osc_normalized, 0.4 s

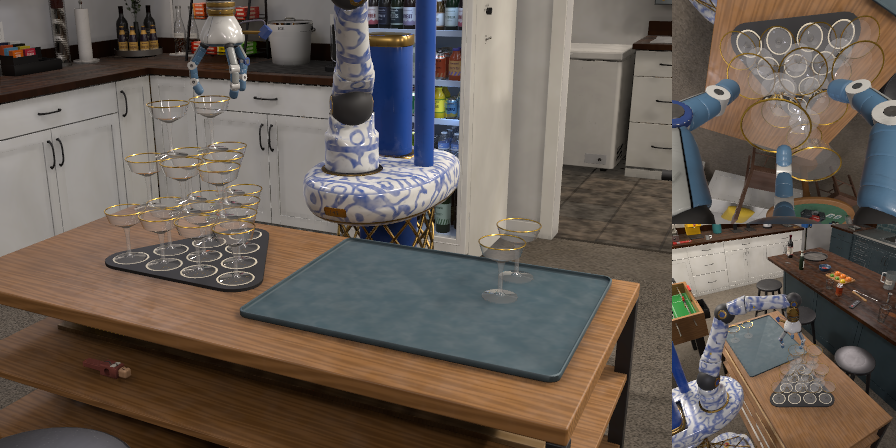R 501 -73 369, 0 -1 -100, 100 -10 0, 90, tips 0 -53 147, 46 26 146, -46 26 147. Base. Camera 1932 956 633, -84 -45 -31, -47 88 -2

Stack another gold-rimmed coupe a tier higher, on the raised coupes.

[-0.106, 0.568, -0.004, 0.004, -0.017, 0.014, -0.28, 0.000, 0.000, 0.000, 0.000, 0.000, 0.000, 0.000, 0.000, 0.000, 0.000, 0.000, 0.000]
